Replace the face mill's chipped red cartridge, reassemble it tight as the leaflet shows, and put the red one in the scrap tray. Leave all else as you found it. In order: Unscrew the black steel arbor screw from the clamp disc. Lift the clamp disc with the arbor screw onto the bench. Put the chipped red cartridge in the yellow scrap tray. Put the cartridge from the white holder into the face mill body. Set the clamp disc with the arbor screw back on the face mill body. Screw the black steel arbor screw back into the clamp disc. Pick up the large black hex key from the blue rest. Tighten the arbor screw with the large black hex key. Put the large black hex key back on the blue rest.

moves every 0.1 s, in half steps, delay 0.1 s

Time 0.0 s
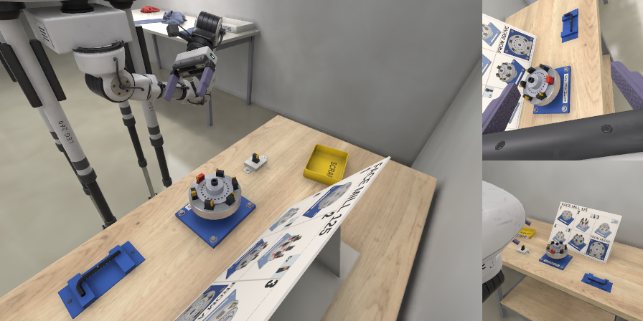C540 R467568391476554419418533546110e462609489

hold
B495500500
B483500500
B470500500
B465500500
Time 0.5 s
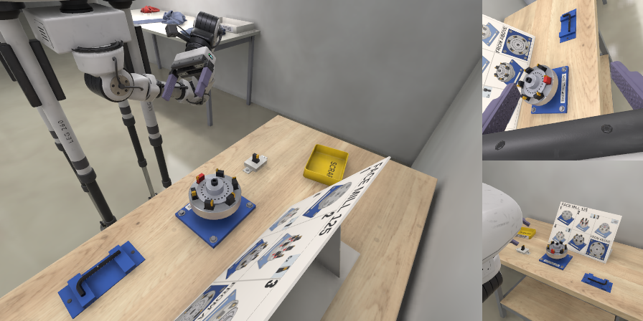C540 R465568394476554419418532547110e461609490

B472500500
hold
hold
hold
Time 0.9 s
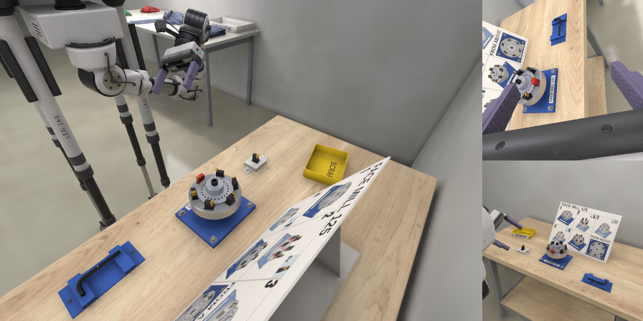C540 R458567401476554419418533546110e453609498

hold
hold
hold
hold
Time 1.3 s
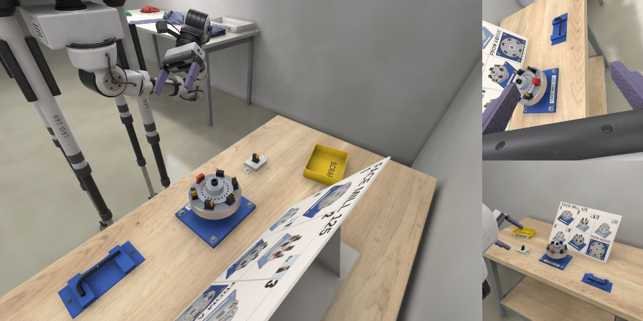C540 R458568400476554419418533546110e453609498

R505504490502506492460
R513510476505514478460
R525518457511528461460
R534524440515540447500
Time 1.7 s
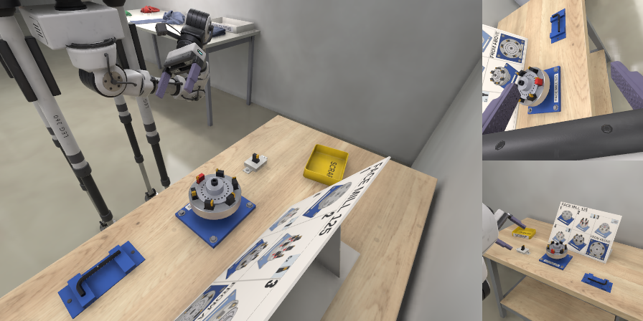C540 R460569397476558422424539552105e456608496

R542530423521554434460
R548536413523566425460
R550536409525576426464
R552536408528580430500e572398410
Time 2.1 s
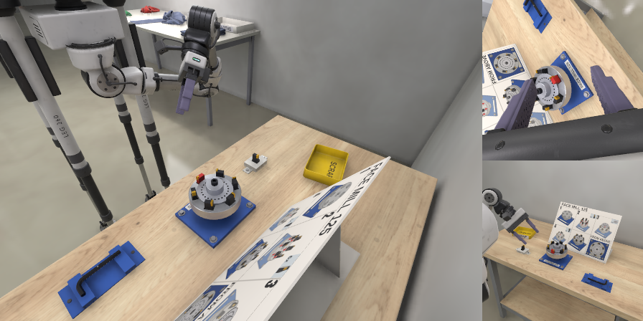C540 R468574384479575437465554577066e473596482

R550536409529586436500e557374416
R550536413532592441500
R549536414534596452500e532366399
R549534414535596458500e518366395
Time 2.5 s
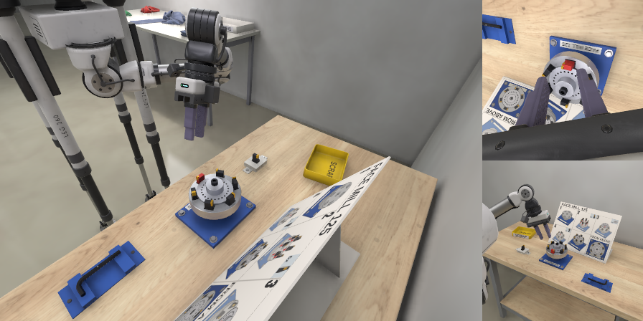C540 R478581364488594468546534582034e485576463

R548526424533588466500e506382394
R541522436529578475500e500420395
R532518453523558484500e496452420
R521512469515538491500
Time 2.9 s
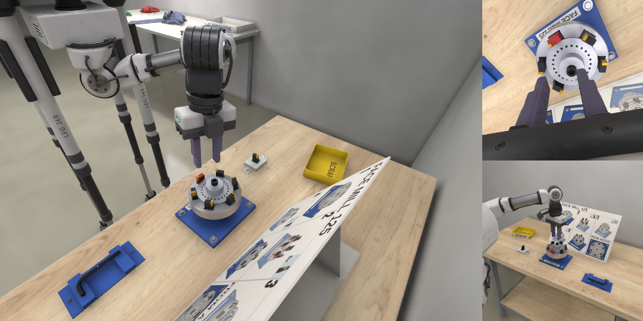C540 R486586350496600493586507550034e487553441

R512506486509518495500
R506502494
hold
hold
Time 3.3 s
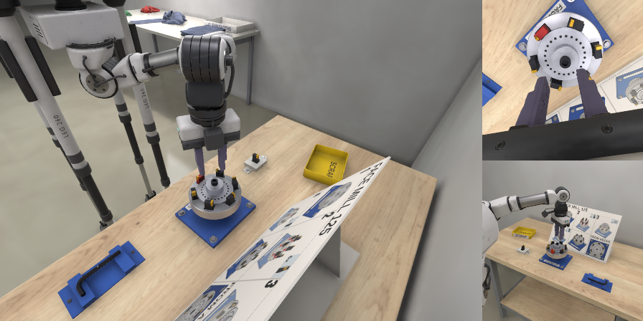C540 R489588346500600500594500534034e487550433

R501506502500500500492
R501512502
R500524504500498500500
R501532506498496501500
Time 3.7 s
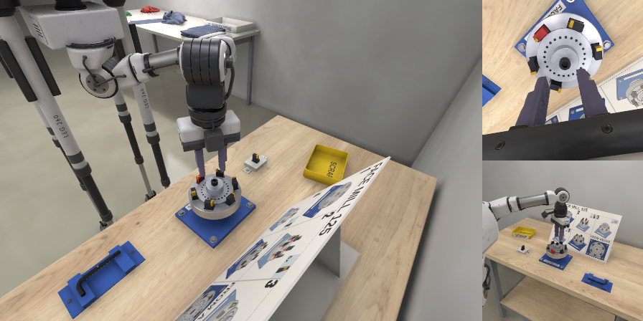C540 R489589346500600500594500534034e487551434

R501538506
R503538505500498500500
R500532504
R499524503499498498500
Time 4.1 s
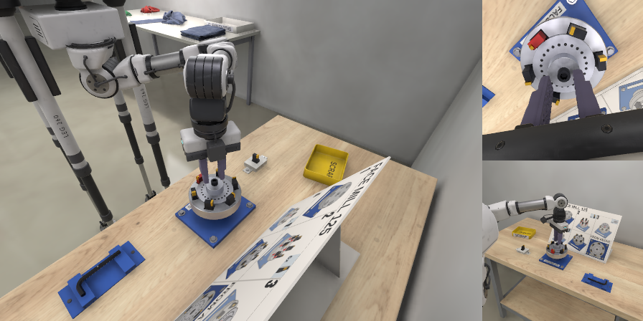C540 R489596347500600500593500536026e488555436

R501516502
R501510502
R500506500
hold
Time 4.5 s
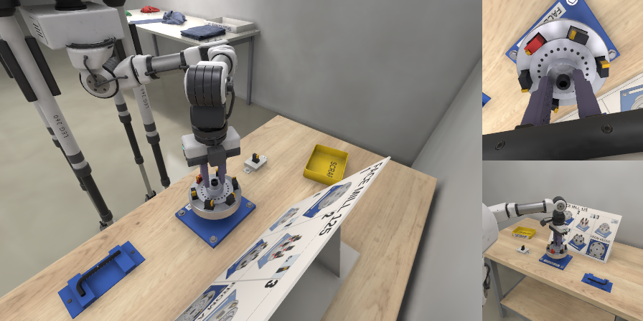C540 R489599348500600500593500537026e488556437

hold
hold
R500500500500500500474
hold
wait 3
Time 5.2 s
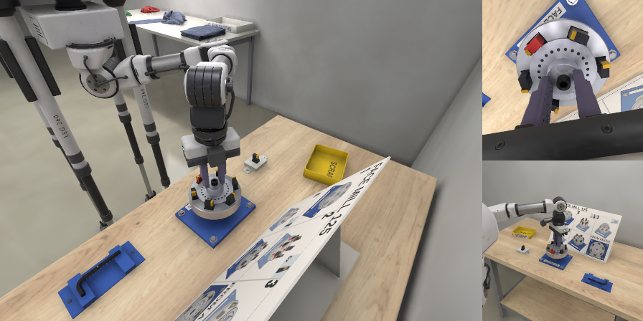C540 R489600347500600500593500537021e488557437

hold
R499500498501474502500
R499500498500426500500
R499498498500386500500
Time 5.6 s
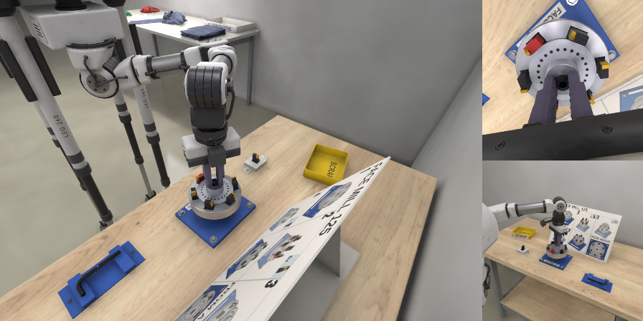C540 R489600348500600500591500542016e488556437

R500498500500370500500
R500498500498370501500
R500498500500370500500
R500498500500370500500
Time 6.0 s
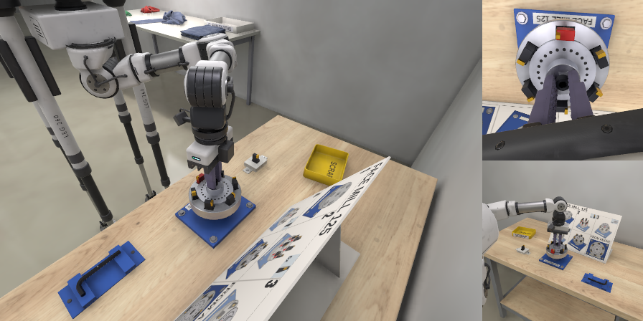C540 R489600347500600500531500595016e487552437

R501498502500370500500
R501498502500370500500e489464504
R501498502500370500500
R501498502500370500500
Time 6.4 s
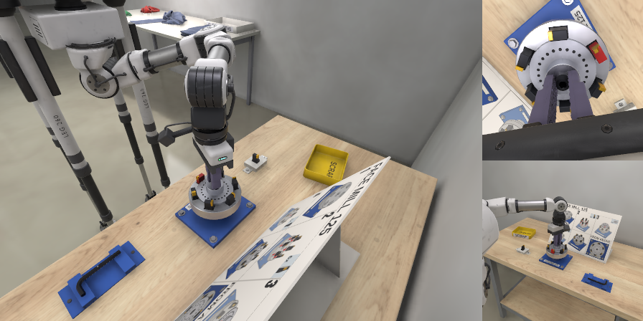C540 R489600347500600500455500589016e486546437

R499498503500370500500e499496503
R500498504500370500500
R499498503500370500500e502504503
R499498503500368500500e499500503
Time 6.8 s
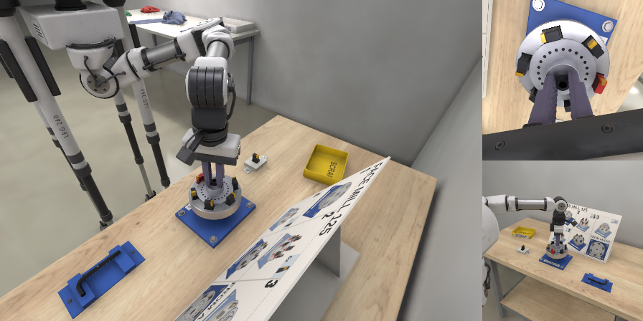C540 R489600347500600500400500509016e485543437

R499498503500368500500
R498498504500370500500e501502502
R498498504500370500500
R498498504501370502500e501504502
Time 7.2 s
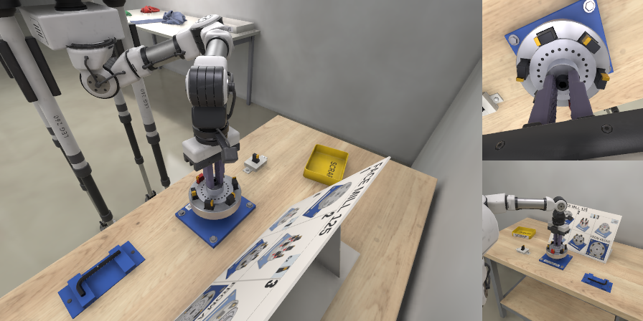C540 R490600347500600499431500428016e484542438

R498498504501370502500e500502500
R497498502501370502500e500502500
R497498502500370500500e503506501
R497498502498370501500
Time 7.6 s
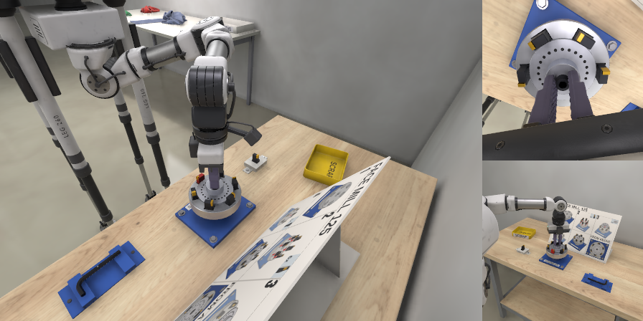C540 R490599347500600500514500401016e484543438

R498498501498370501500
R498498501498396501500
R498498501500444500500
hold
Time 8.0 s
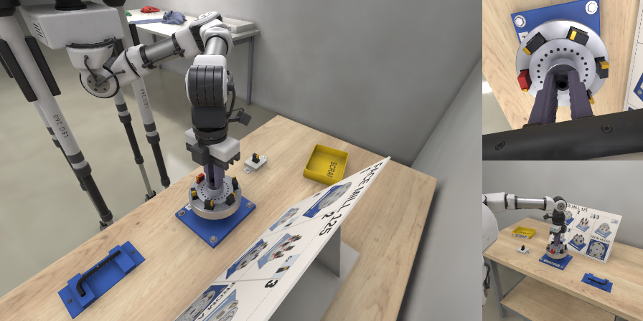C540 R490599347500600500583499445016e483540438

hold
hold
R498498501500500500510
hold
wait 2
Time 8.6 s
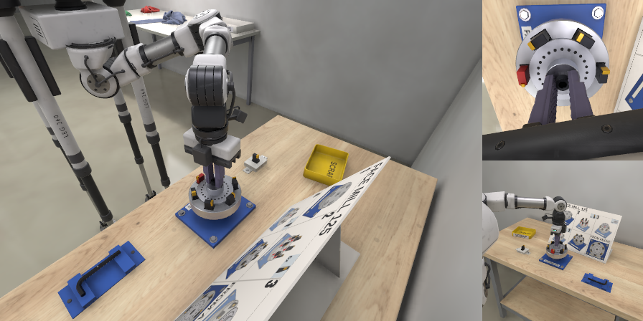C540 R489599347500600500587500452016e483539438

hold
hold
R502500499500528500500
R500500500500574500500
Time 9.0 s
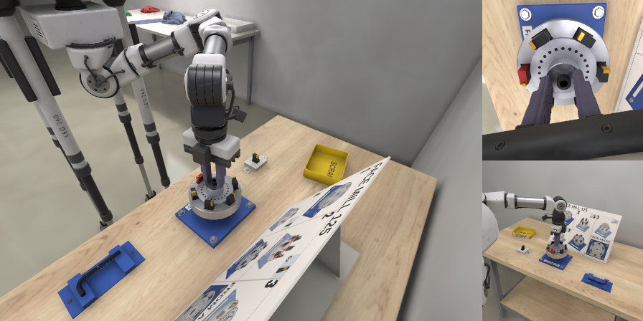C540 R489599347500600500587500451026e483539438

R499500498500612500500e513538499
R499502498500628500500
R500502500502630499500
R500500500502628499500
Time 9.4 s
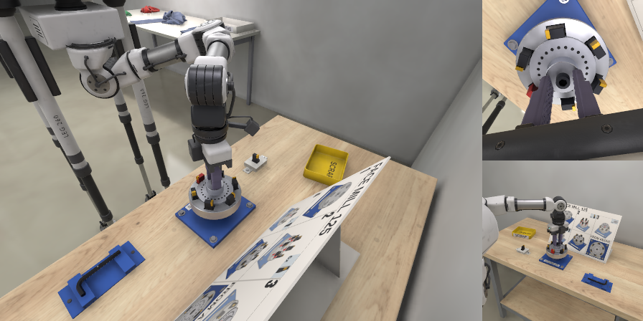C540 R489599347500600499529499404026e485545438

R499500498500628500500
R500502500500630500500
R500500500500630500500
R500500500500628500500e507528496
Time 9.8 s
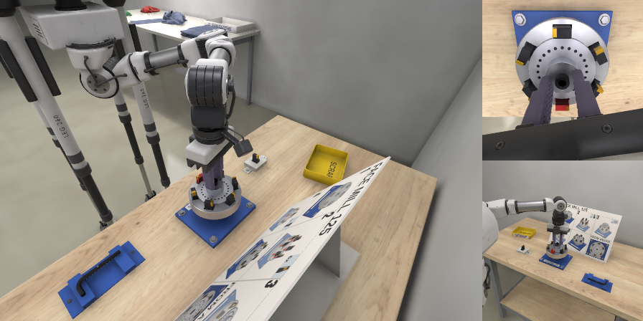C540 R489599347500600500454500411026e487550437

R500500500500628500500
R500502500500630500500
R500500500500630500500
R499500498500628500500
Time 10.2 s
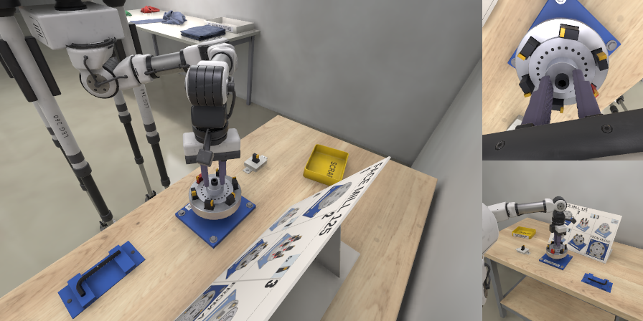C540 R489599347500600500400500492026e488555437

R499500498500628500500e500500500
R500500500500630500500
R501500502499630498500
R500500500500628500500
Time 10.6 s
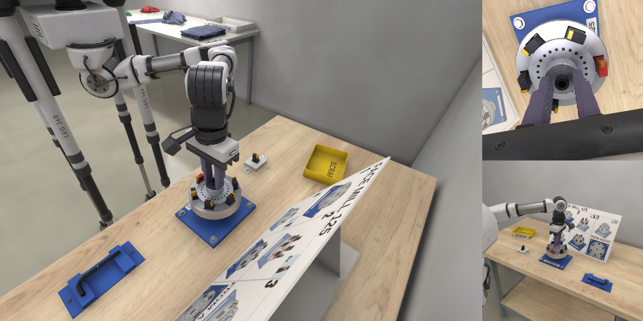C540 R489599347500600500431500572026e488557436

R500500500500628500500e499494498
R499500498500630500500e497482502
R500500500499630498500
R500500500500630500500
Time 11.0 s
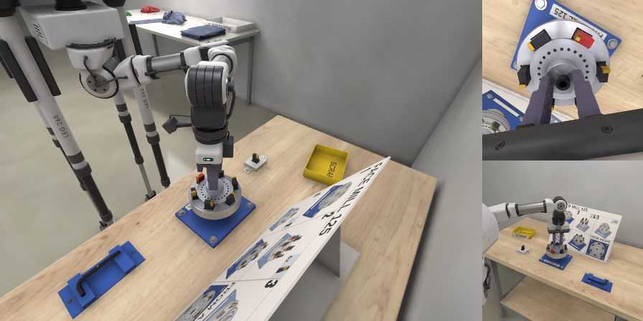C540 R489599347500600500513500599026e488557437

R500500500500628500500
R500500500502628499500
R500500500500602500500
R500500500500556500500
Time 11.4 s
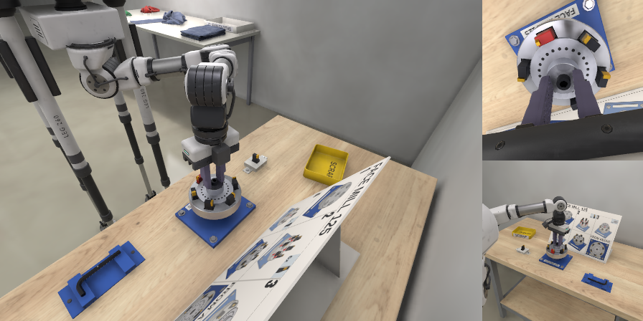C540 R489599347500600500585500553026e488559436

hold
hold
hold
R500502500500500500475
hold
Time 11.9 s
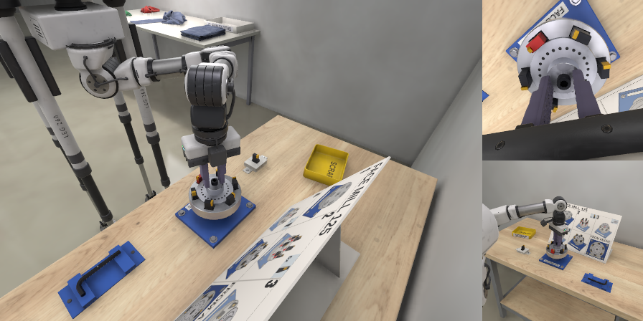C540 R489599347500600500591500541026e489560436

R500500500
hold
hold
hold
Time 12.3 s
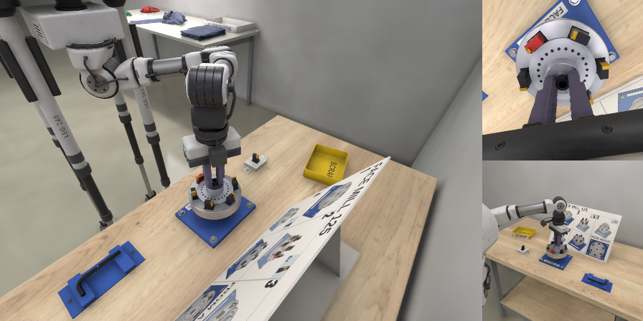C540 R490599347500600500591500541016e489560436

R499498498500472500500e497480499
R499498498500424500500e492456507
R500498500500386500500
R500498500500372500500
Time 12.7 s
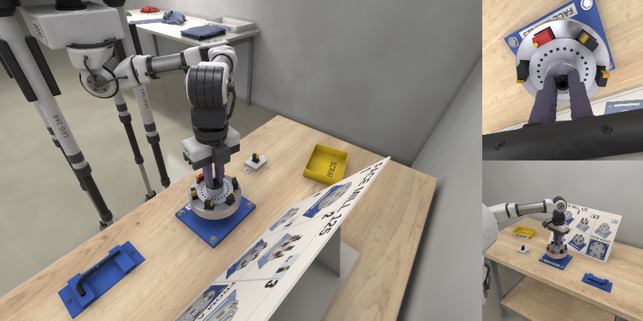C540 R490599347500600500580500560016e488557437

R500498500500370500500
R500498500500370500500
R500498500500370500500
R500498500500370500500e495480503
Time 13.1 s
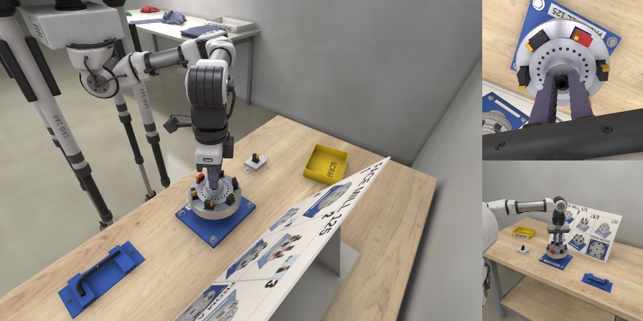C540 R489599347500600500504500600016e487551437

R500498500500370500500
R500498500500370500500
R501498502500370500500
R501498502500370500500
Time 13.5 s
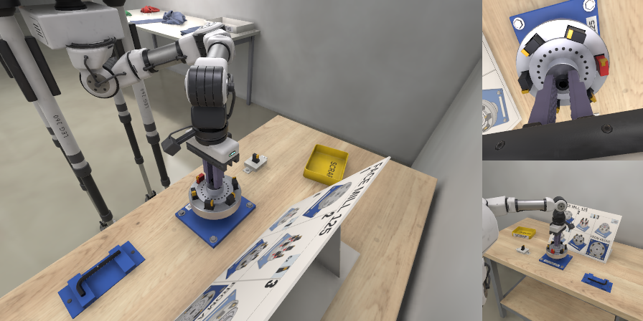C540 R489599347500600500418500557016e485546437

R501498502500370500500e493478500
R498498501500370500500e500502500
R498498501500370500500e503508501
R499498503500370500500
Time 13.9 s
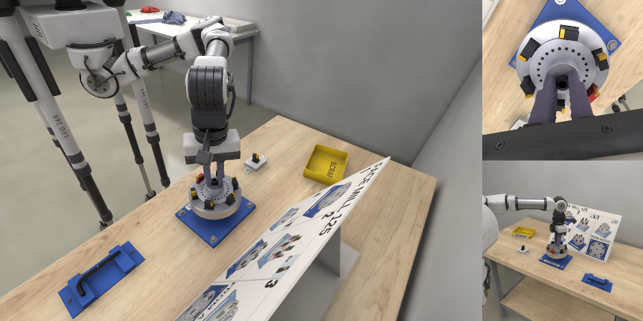C540 R489599347500600500404500471016e484543437

R498498501500370500500e501502502
R498498501500370500500
R498498501500370500500e501504502
R498498501500370500500e501502502
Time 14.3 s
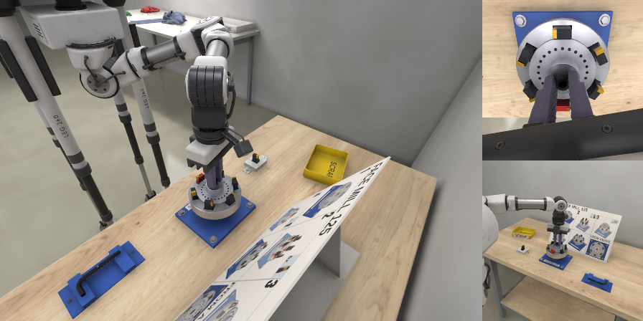C540 R489599347500600500453500412016e484543437

R498498501500370500500e501502502
R498498501500370500500e501504502
R498498501498370501500
R498498501498370501500
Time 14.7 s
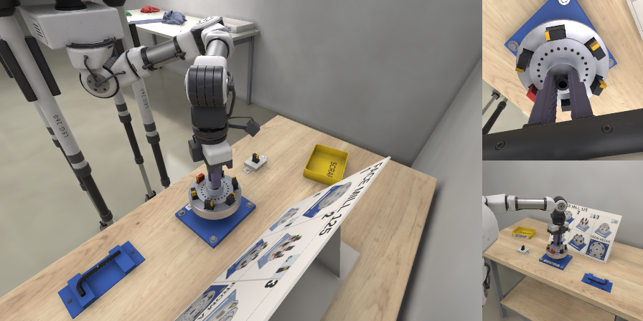C540 R490599347500600500539500408016e484543437

R500498500500396500500e491478501
R500498500500444500500
R500498500500482500500
hold
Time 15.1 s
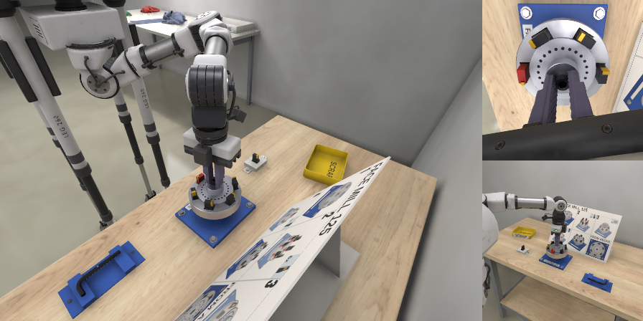C540 R489599347500600500589500455016e483540438

hold
hold
hold
R500496500
hold
hold
R500496500500500500510
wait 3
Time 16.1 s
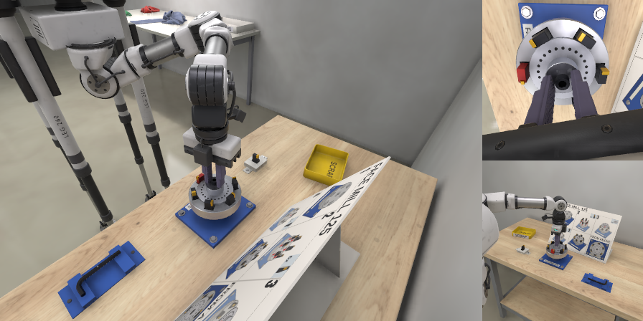C540 R489599347500600500589500455026e483540438

R500500500500528500500
R500500500500576500500
R500500500500614500500
R500502500500628500500
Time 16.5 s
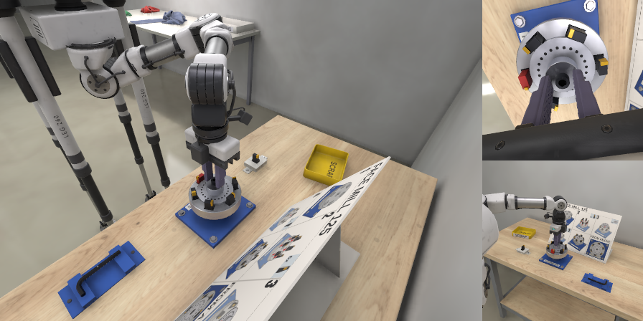C540 R489599347500600500570500429026e484541438

R499502498500630500500
R498502501500630500500
R500500500500630500500e511534498
R500500500500630500500
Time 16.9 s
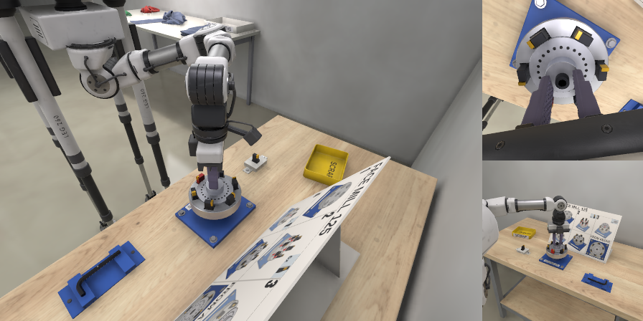C540 R489599347499600500500500400026e486547437

R499500498499630498500
R499502498499630498500
R500500500500630500500
R500500500500630500500
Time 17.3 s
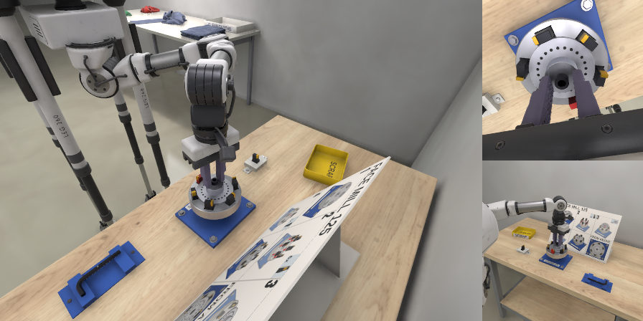C540 R489599347500600499422500438026e487553437

R500500500500630500500e505528497
R497500499500630500500e502514496
R500500500500630500500e499494498
R500500500500630500500
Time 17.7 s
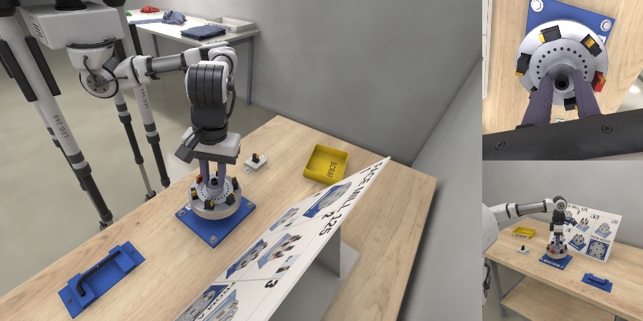C540 R489599347499600500403500522026e488557436

R501500502500630500500
R500502500500630500500e501504497
R500500500499630498500e498488504
R500498500499630498500
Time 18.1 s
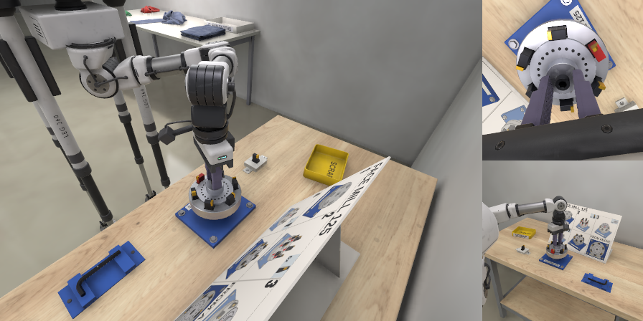C540 R489599347499600500467500594026e488557436

R500500500500630500500
R500502500500630500500e501506495
R500500500500630500500e498488504
R500498500500630500500
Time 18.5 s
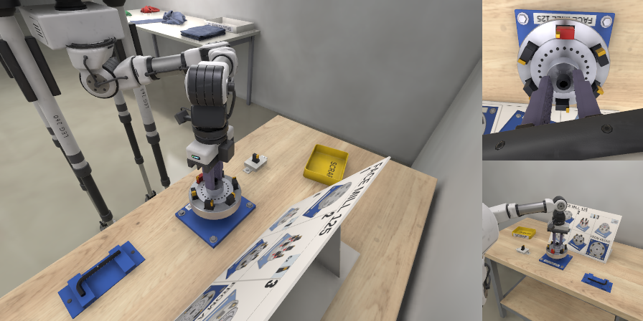C540 R489599347500600499553501585026e488558436

R500500500500604500500
R499502498500556500500
hold
hold
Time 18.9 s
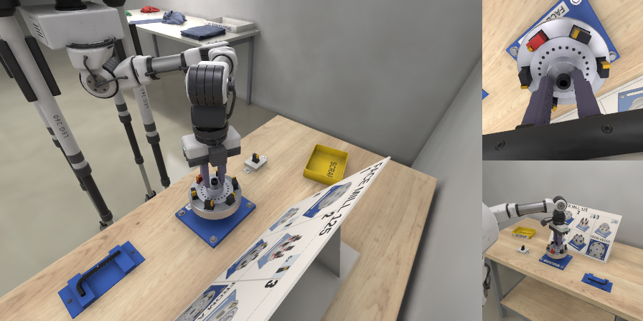C540 R489599347499600500591501541026e488557436

hold
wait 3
R501502502
hold
hold
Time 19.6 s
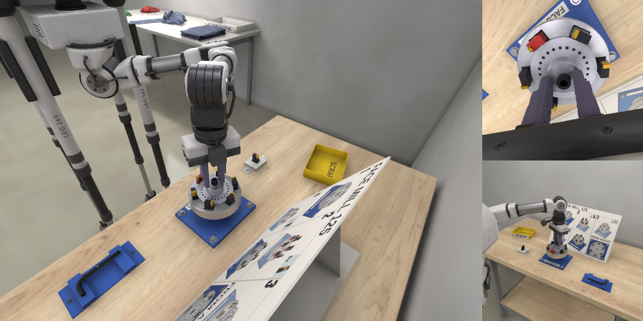C540 R489599347500600500591501541026e488557436

hold
R499500498500500500475
hold
hold
hold
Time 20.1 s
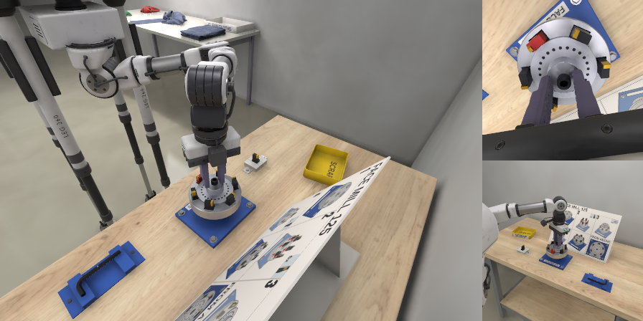C540 R489599347500600500591501541026e488557436

hold
hold
R497500499500492500500
R497500499500452500500
R497500499500404500500
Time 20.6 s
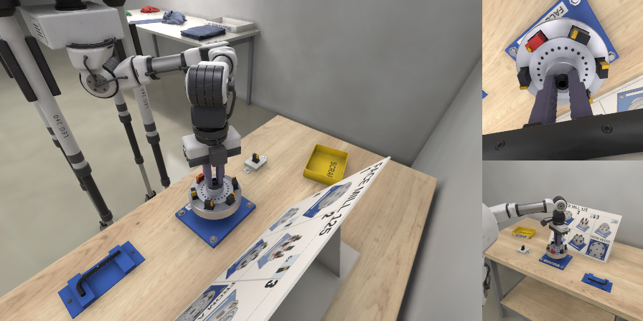C540 R490599347500600500591500542015e488557436

R497500499500376500500
R500500500500370500500
R500498500500370500500
R500498500500368500500
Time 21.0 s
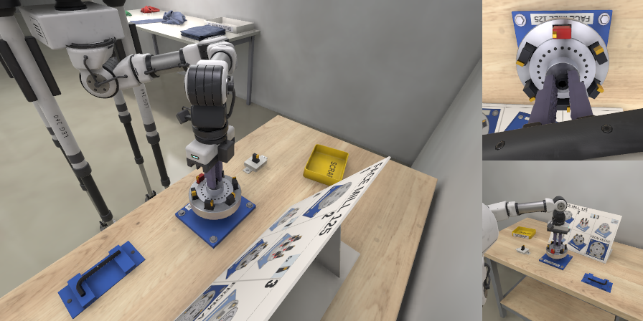C540 R490599347500600500538500593015e487554437

R499498498498370501500
R499498498498370501500e490466503
R500498500500370500500
R500498500500370500500
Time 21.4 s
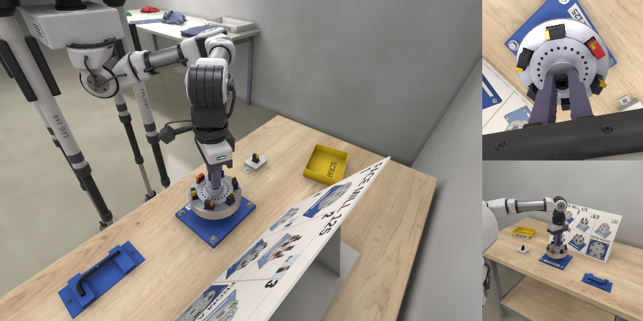C540 R489599347500600500451500587015e486548437

R500498500500370500500
R500498500500370500500e497490502
R500498500500370500500
R500498500500370500500e502504499
